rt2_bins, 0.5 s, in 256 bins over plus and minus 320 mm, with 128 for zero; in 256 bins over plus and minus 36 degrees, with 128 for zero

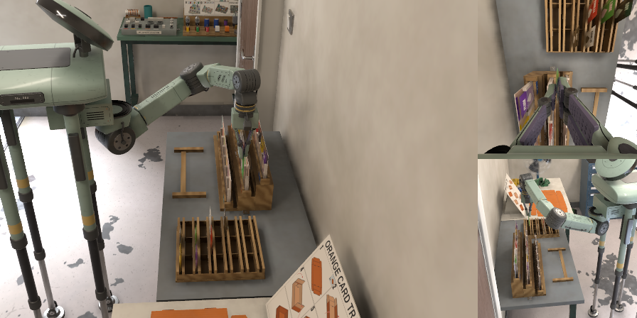R 630 -239 249, -1 -8 -100, -99 17 0, 4. Base. Camera 222 -1566 1108, 24 81 -54, 97 -26 4

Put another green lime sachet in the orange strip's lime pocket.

0 144 174 124 113 131 128 255 128 128 128
